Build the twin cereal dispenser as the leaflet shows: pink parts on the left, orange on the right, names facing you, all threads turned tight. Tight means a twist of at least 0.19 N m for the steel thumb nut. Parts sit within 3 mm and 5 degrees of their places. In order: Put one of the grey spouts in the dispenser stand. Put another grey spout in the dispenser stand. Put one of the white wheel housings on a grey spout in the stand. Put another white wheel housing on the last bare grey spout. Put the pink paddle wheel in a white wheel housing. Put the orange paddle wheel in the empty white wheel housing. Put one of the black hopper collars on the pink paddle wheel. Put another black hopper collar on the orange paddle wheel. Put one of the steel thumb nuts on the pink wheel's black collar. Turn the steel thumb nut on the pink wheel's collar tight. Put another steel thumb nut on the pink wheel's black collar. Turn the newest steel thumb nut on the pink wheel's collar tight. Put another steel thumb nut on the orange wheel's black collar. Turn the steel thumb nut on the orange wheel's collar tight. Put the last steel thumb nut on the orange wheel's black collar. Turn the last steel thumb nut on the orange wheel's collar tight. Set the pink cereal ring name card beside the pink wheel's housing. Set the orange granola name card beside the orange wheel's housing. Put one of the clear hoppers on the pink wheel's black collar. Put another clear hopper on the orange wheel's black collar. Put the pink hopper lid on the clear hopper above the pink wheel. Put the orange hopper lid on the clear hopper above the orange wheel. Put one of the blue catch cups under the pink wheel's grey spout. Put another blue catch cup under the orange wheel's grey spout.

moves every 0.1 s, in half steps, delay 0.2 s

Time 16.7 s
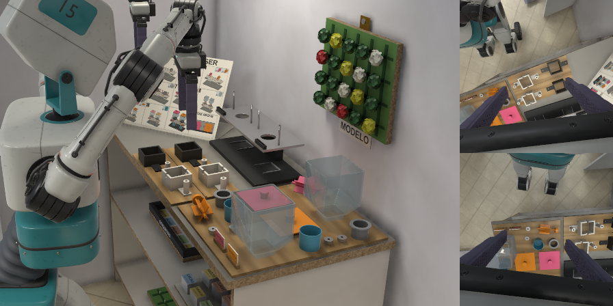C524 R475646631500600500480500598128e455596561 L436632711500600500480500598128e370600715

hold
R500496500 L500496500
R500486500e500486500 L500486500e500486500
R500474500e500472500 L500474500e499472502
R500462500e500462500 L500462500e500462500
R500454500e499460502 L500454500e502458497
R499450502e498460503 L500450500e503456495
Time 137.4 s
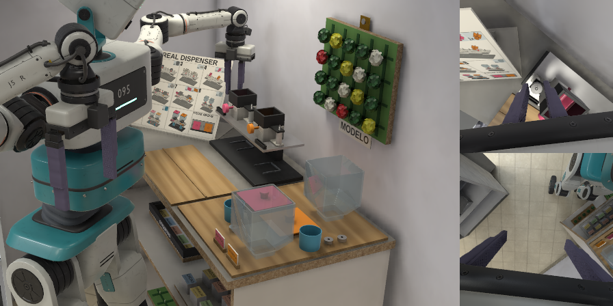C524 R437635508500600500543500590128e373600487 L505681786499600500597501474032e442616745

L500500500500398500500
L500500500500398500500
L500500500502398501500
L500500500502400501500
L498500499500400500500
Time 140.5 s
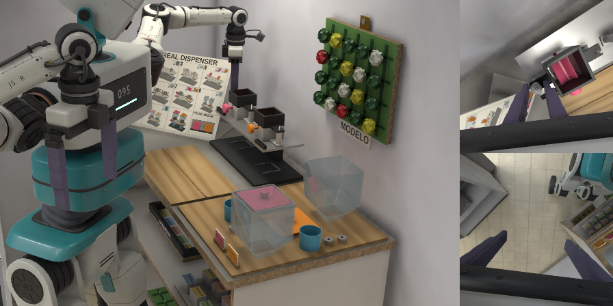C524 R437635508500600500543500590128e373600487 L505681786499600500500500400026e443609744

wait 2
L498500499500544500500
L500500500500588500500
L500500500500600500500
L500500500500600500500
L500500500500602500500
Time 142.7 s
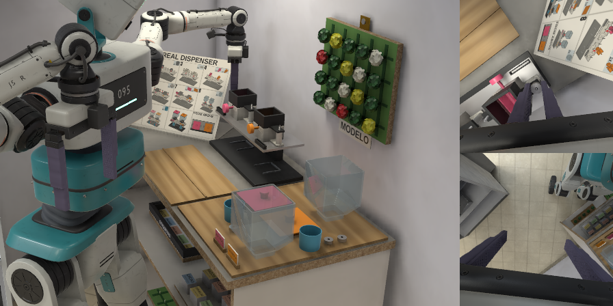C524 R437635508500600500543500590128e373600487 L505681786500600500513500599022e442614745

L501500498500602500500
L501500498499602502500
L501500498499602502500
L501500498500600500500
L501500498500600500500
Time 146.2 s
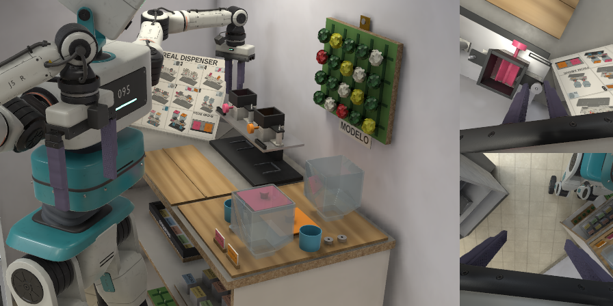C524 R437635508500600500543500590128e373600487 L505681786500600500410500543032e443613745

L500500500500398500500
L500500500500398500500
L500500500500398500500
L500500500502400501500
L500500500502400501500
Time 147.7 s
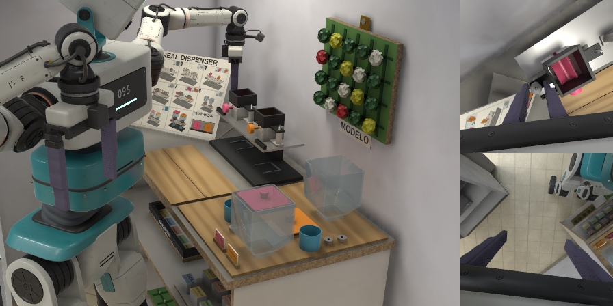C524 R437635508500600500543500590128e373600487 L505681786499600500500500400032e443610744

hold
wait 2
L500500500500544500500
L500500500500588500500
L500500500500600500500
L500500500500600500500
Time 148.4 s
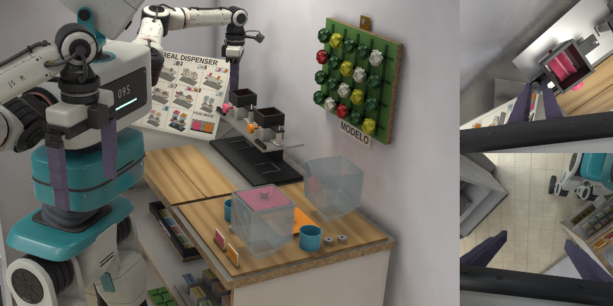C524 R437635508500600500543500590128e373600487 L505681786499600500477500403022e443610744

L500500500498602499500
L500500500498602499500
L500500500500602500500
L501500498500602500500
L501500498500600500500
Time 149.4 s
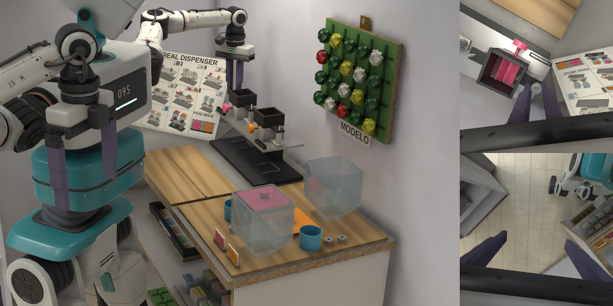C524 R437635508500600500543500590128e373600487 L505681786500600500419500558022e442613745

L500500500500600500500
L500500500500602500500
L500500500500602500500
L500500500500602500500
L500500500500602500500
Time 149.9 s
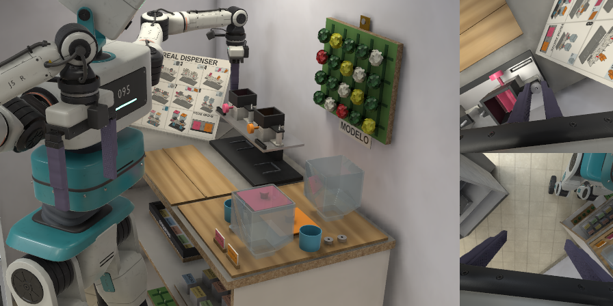C524 R437635508500600500543500590128e373600487 L505681786500600500503500600022e443614745

L500500500500602500500
L500500500500602500500
L500500500500602500500
L500500500500600500500
L500500500499600502500
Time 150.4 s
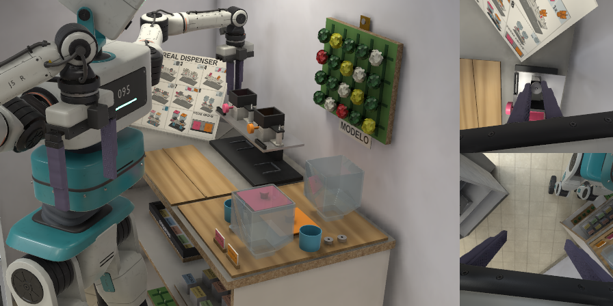C524 R437635508500600500543500590128e373600487 L505681786500600500585500553022e442615745

L500500500499602502500
L500500500500602500500
L500500500500602500500
L500500500500594500510
L500500500500558500500
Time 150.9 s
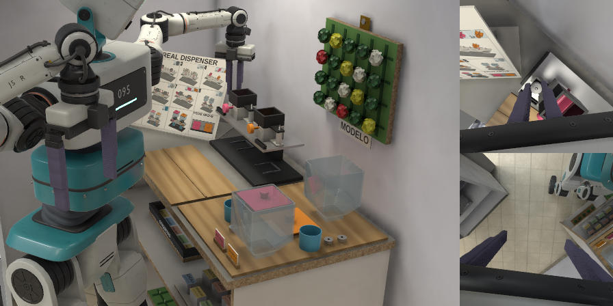C524 R437635508500600500543500590128e373600487 L505681786500600500591500459022e442616745

L500500500500520500500
hold
L500500500500492500500
L500500500500456500500
L500500500500418500500e500504500
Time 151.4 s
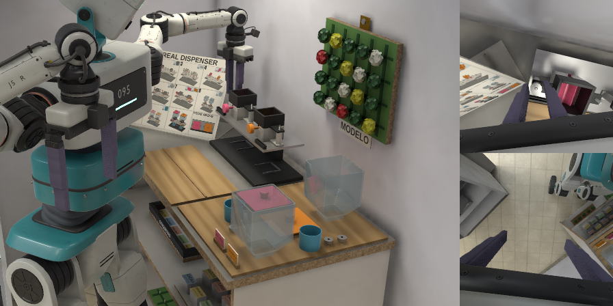C524 R437635508500600500543500590128e373600487 L505681786500600500571500430032e442616745

L500500500500400500500
L500500500500398500500
L500500500500398500500
L500500500500398500500
L500500500500400500500
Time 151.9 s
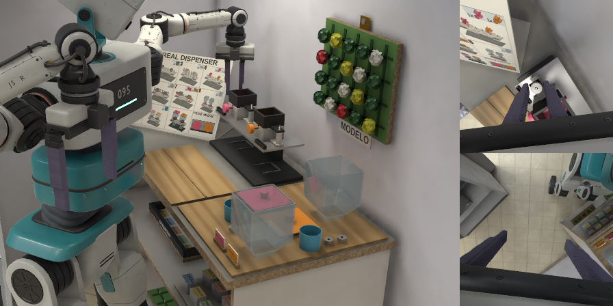C524 R437635508500600500543500590128e373600487 L505681786500600500600500504032e442616745

L500500500500400500500
L500500500500398500500
L500500500500398500500
L500500500500398500500
L500500500500398500500
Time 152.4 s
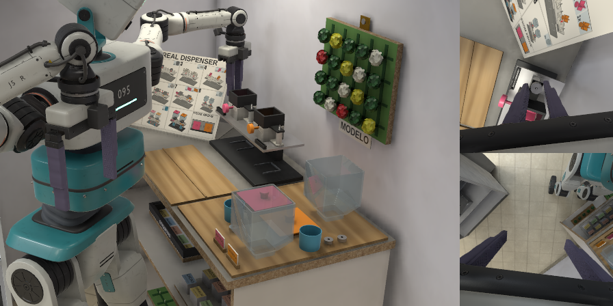C524 R437635508500600500543500590128e373600487 L505681786500600500552500585032e442615745

L500500500500400500500
L500500500500400500500e503504502
L500500500500398500500
L500500500500398500500
L500500500500398500500
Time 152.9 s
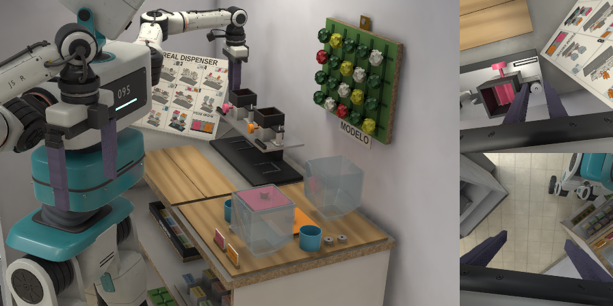C524 R437635508500600500543500590128e373600487 L505681786500600500458500591032e442614745

L500500500500398500500
L500500500500400500500
L500500500500400500500
L500500500500398500500
L500500500500398500500
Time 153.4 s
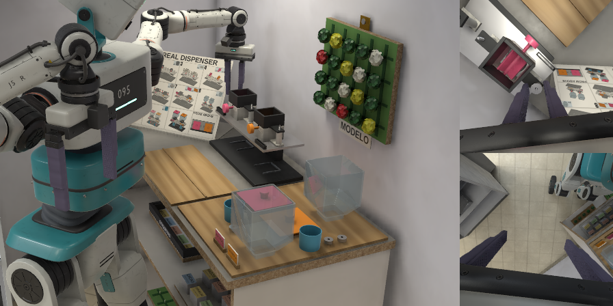C524 R437635508500600500543500590128e373600487 L505681786500600500401500516032e443613745

L500500500500398500500
L500500500500398500500
L500500500501400498500
L501500498501400498500
L498500499500398500500
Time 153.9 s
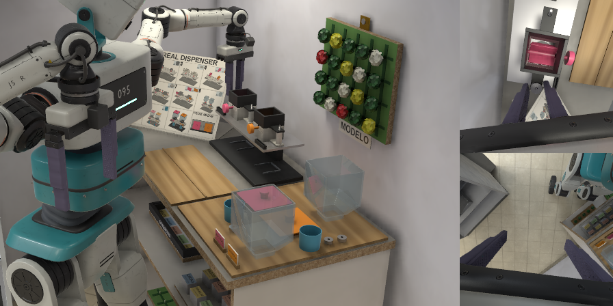C524 R437635508500600500543500590128e373600487 L505681786499600500432499426032e443611744

L500500500500406500500
L500500500500442500500
L500500500500480500500
hold
L500500500500502500468
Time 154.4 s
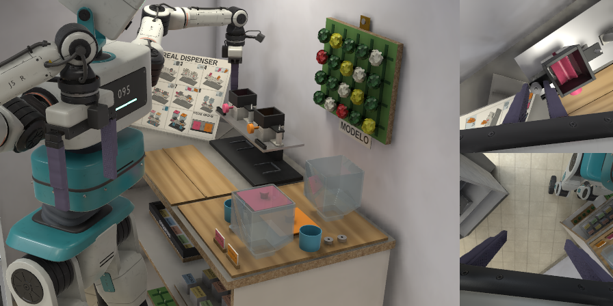C524 R437635508500600500543500590128e373600487 L505681786499600500500500400032e443609744

hold
hold
hold
hold
hold
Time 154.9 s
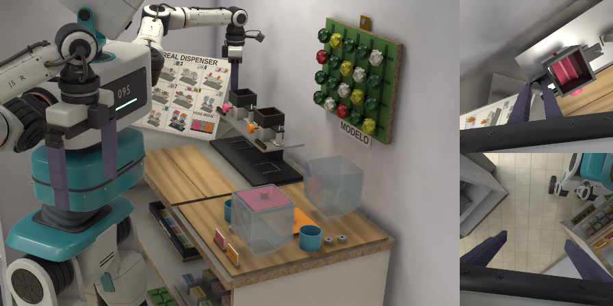C524 R437635508500600500543500590128e373600487 L505681786500600500500500400022e443609744

L500500500500542500500
L500500500500584500500
L500500500500598500500
L500500500500598500500
L500500500500598500500
L500500500500598500500
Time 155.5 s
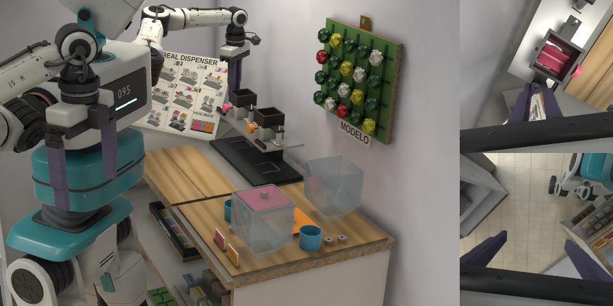C524 R437635508500600500543500590128e373600487 L505681786500600500443500418022e443610744

L500500500500600500500
L500500500500600500500
L500500500499598502500
L500500500499598502500
L500500500500598500500
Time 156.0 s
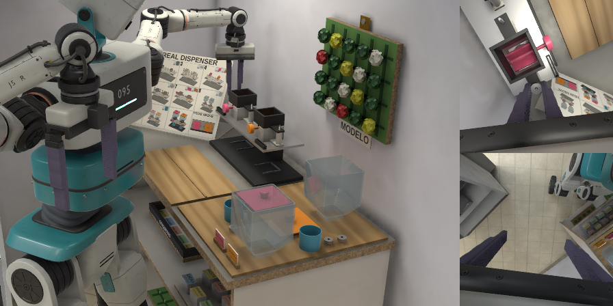C524 R437635508500600500543500590128e373600487 L505681786500600500400500499022e442612744

L500500500500600500500
L500500500500600500500
L500500500500598500500
L500500500499598502500
L500500500499600502500
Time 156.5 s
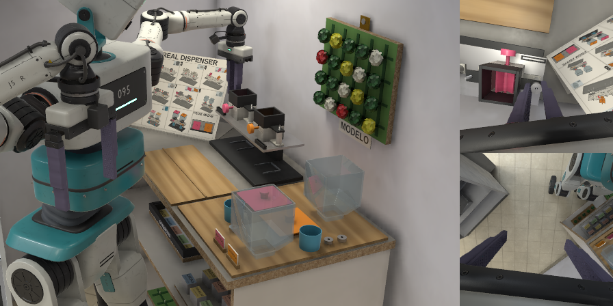C524 R437635508500600500543500590128e373600487 L505681786500600500441500581022e442613745

L501500498500600500500
L501500498500600500500
L501500498498600499500
L501500498498600499500
L501500498500602500500
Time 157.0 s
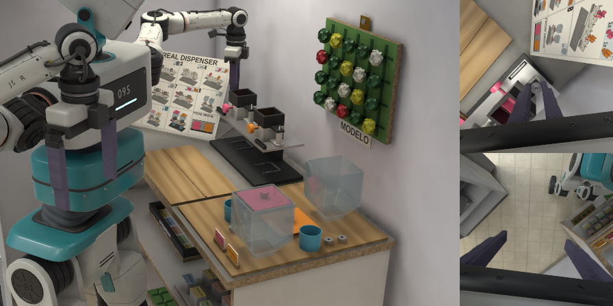C524 R437635508500600500543500590128e373600487 L505681786500600500532500595022e443614745

L500500500500602500500
L500500500500602500500
L499500502500594500500
L500500500500558500500
L500500500500522500500
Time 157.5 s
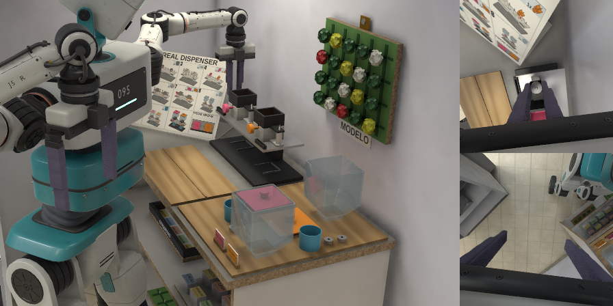C524 R437635508500600500543500590128e373600487 L505681786500600500595500530024e443615745

hold
hold
L500500500500502500514
hold
hold
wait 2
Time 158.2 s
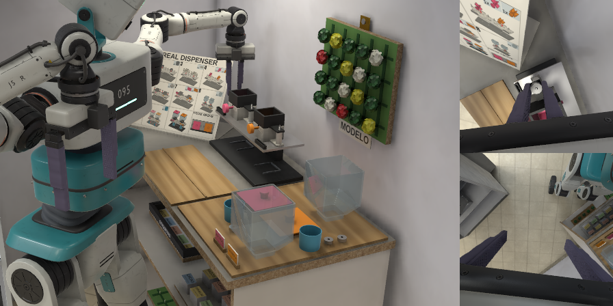C524 R437635508500600500543500590128e373600487 L505681786500600500599500513024e442615745

L500500500500500500500
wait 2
L500478500
L501456498
L500438496500498500500
L504428486500494500500e507486500
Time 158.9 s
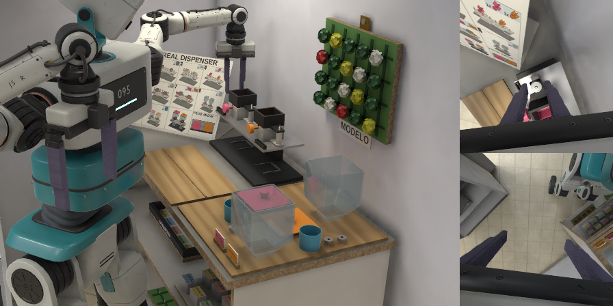C524 R437635508500600500543500590128e373600487 L505678786500600500599500513038e443615745

L516444454500484500500e498492499
L531470418500478500500
L536488402499476502500
L537496401499474502503
L538500399500474500500
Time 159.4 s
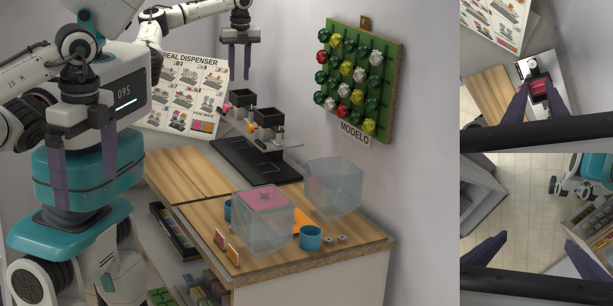C524 R437635508500600500543500590128e373600487 L510664773500600500597500525038e442612744

L538502399498476499500
L538500399497476501500
L538500399497476501500
L538502399498476499500
L538502399498474499500
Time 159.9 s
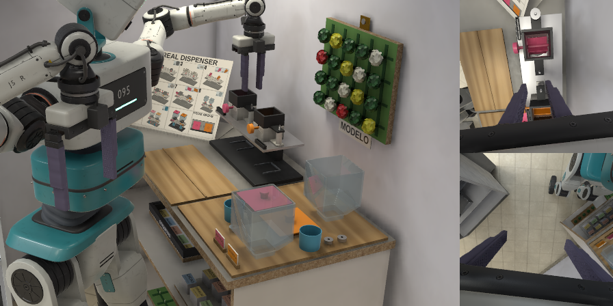C524 R437635508500600500543500590128e373600487 L520664745499600501588500548041e446612744

L538500399497474501500
L537500401497476501500
L537500401498476499500
L537500401500476500500
L537500401500474500500
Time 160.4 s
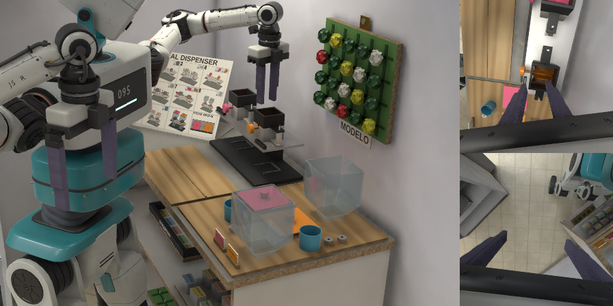C524 R437635508500600500543500590128e373600487 L530664716500600500574500567041e460614743

L538502399498474499503
L538500399498476499500
L537500401498476499500e588530451
L537500401500474500500e584520443
L537500401500474500500
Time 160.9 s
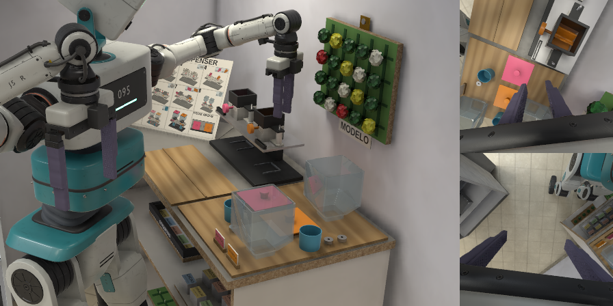C524 R437635508500600500543500590128e373600487 L540664688500600500556500583044e484622734

L537500401498476499500e571506433
L537502401498476499500e560490436
Re497498501 L538500399498476499500e555474433
Re499500502 L538500399498476499500e550470429
L538500402498476499500e548478421
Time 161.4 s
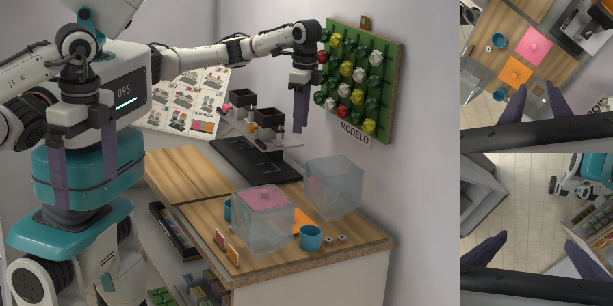C524 R437635508500600500543500590128e373600487 L550664660499600500534500594044e505625716

L537500401498476499500e539472421
L537502401499476497500e536474414
L538504402499474497503
L535522404498476499500
L532544416498478499500
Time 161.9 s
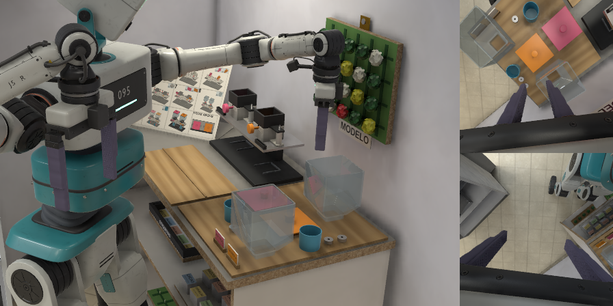C524 R437635508500600500543500590128e373600487 L561664632500600501511500599044e517617693

L523570439498480499500
L516592463499484497500
L508604484499490497500
L504608498498492499500e499542506
L501606503498494499500
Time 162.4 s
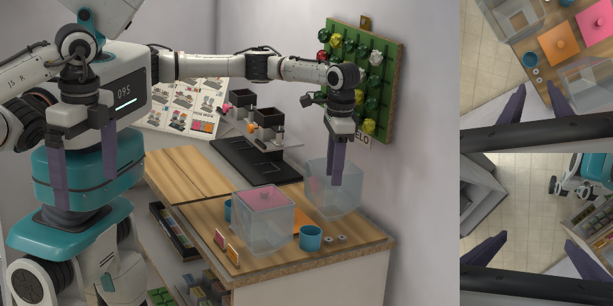C524 R437635508500600500543500590128e373600487 L567681614500600501492499600047e521622673

L499598502498494499500
L500580500500494500500
L500556500500496500500
L500530500
hold
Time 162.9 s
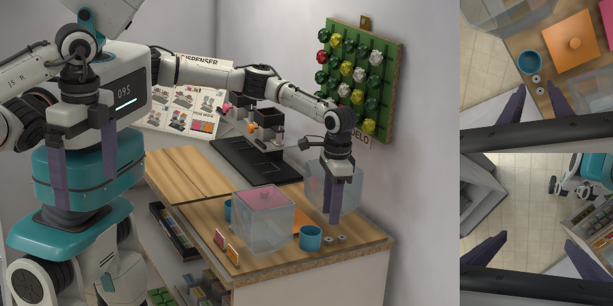C524 R437635508500600500543500590128e373600487 L567707614500600500486499599047e520634673

hold
hold
hold
L500520500
L500540500
L500550500
